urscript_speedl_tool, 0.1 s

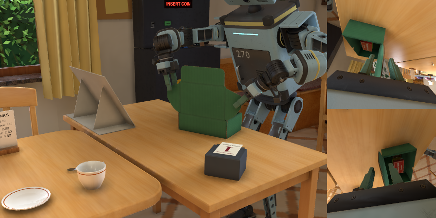R 37 339 1660, 20 97 -13, 57 0 82, 40. L 310 375 1474, -59 70 41, -57 0 -82, 40. Base. Camera 541, 0 26 97, 100 1 0

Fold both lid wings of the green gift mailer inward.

speedl(in_tool([0.000, 0.001, 0.008, 0.00, 0.00, 0.00]), a=5) # right
rq_move(162) # right
speedl(in_tool([0.002, 0.001, 0.010, 0.00, 0.00, 0.00]), a=5) # left
rq_move(161) # left
set_base([0.000, 0.000, 0.00])
